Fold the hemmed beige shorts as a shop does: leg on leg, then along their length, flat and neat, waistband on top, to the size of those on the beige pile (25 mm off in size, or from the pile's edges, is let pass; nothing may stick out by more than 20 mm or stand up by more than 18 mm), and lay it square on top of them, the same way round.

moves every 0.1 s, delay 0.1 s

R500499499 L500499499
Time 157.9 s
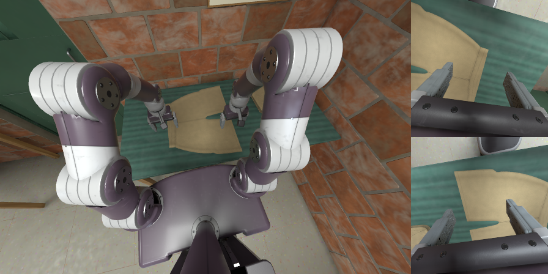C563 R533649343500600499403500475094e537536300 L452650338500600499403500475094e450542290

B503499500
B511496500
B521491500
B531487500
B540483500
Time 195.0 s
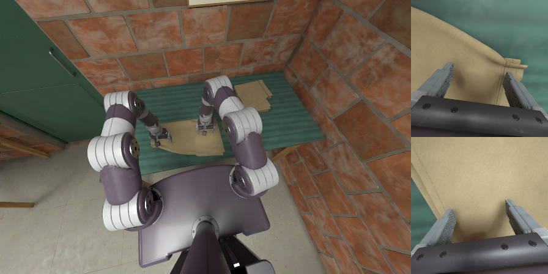C563 R501711367500600499401500489092e512589340 L430709347500600500400500496092e435587320

R503501527501499500500 L493501501500498500500
R503501524501498500500 L494501501500498500500
R502501519 L495500501500498500500
R501502514500499500500 L497500501500497500500
R501503509 L498501500
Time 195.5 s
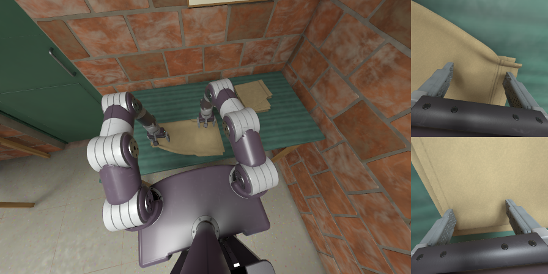C563 R502712380500600500401500487092e515595343 L427709348500600500400500491092e433588320

R501504506501499500500 L498502500500498500500
R501506503 L499503499
R500506502 L500503499
R500504500 L500502499
hold
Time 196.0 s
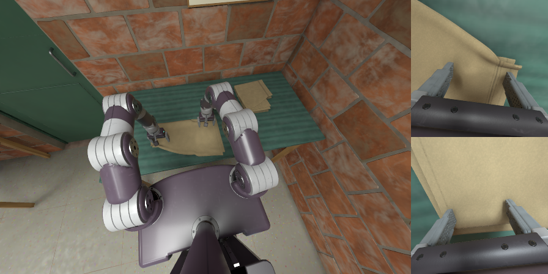C563 R502716383500600500401500485092e515600345 L426711348501600499401500489092e432590320

hold
hold
R500501499
R500502499
R501503499
R501504499
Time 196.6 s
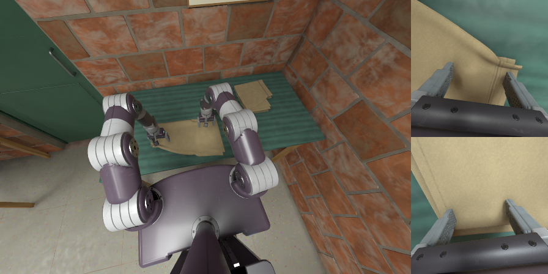C563 R502716383500600500401500485092e515601345 L426711348500600500401500489092e432590320

R500504499
R500502499
R500501500
R500500501500499500500
R500500502
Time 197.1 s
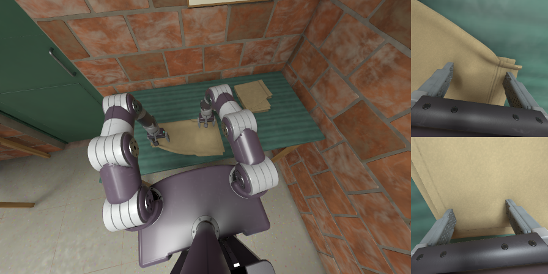C563 R502718383500600500401500485092e515603345 L426711348500600500401500489092e432590320

R501500503
R501500504500499500500
R500500504
R500499504501499500500
R501499504501499500500
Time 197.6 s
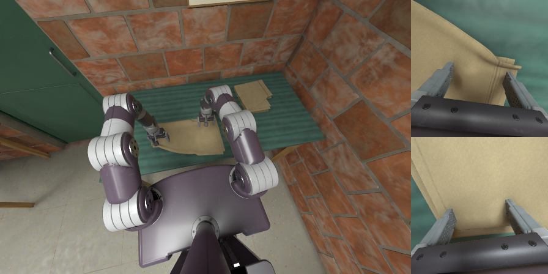C563 R502718385500600499401500484092e515604346 L426711348500600500401500489092e432590320

R501500504
R501500503500499500500
R500499503
R500499504500499500500
R500500503
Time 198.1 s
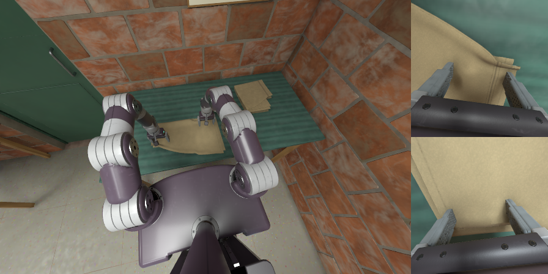C563 R502718387500600500402500482092e516605346 L426711348500600500401500489092e432590320

R501500501
hold
hold
R500500500
hold
hold
